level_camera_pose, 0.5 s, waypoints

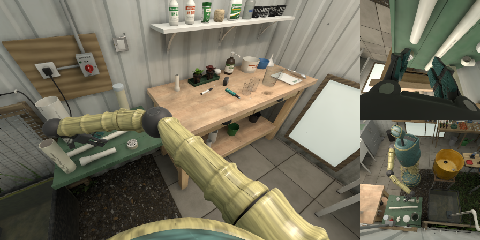R -456 632 554, 41 80 44, -58 -14 80, 55. Base. Head -9 41. Camera 1496, 0 66 75, 100 0 0
R386658389541580544442486580055 B500500500 E500500

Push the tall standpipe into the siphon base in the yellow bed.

R381667378530588537452481585055
